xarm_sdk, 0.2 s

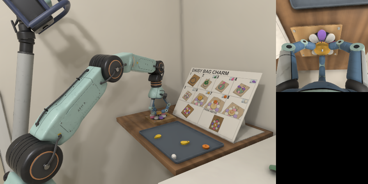R 574 244 42, 1 0 -100, -81 59 -1, 39, tips 0 -27 133, 24 14 133, -24 14 133. Base. Camera 27 -596 390, 45 87 -22, 88 -47 -7
arm.set_servo_cartesian([573.7, 243.7, 42.3, -179.6, 0.0, -126.2])
arm.set_gripper_position(235)
arm.move_thumb(0.0, -27.3, 133.0)
arm.move_index(24.1, 13.8, 132.7)
arm.move_middle(-23.9, 14.2, 132.7)
base.move(0.0, 0.0, 0.0)

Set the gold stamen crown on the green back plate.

arm.set_servo_cartesian([573.7, 243.7, 36.3, -179.6, -0.1, -126.2])
arm.set_gripper_position(146)
arm.move_thumb(0.0, -23.8, 131.5)
arm.move_index(19.1, 10.5, 130.6)
arm.move_middle(-18.0, 12.1, 129.8)
base.move(-0.1, 0.1, 0.0)
